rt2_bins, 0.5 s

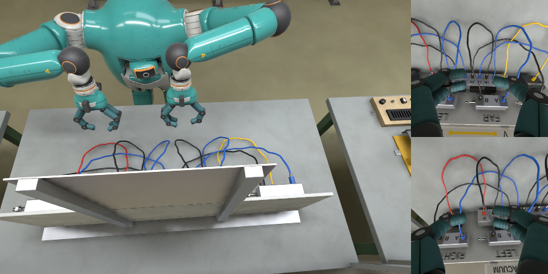R 445 -103 237, 35 1 -94, 0 100 1, 42, tips 0 -30 130, 12 29 131, -12 29 131. L 441 164 240, 34 0 -94, 0 100 0, 42, tips 0 31 130, 12 -29 131, -12 -29 131. Base. Camera 827 187 931, -43 6 -90, 7 100 3

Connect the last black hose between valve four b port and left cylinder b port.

1 128 128 128 128 128 128 170 128 128 128 128 128 128 128 128 128 128 128 128 128 128 128 169 128 128 128 128 128 128 128 128 128 128 128 128
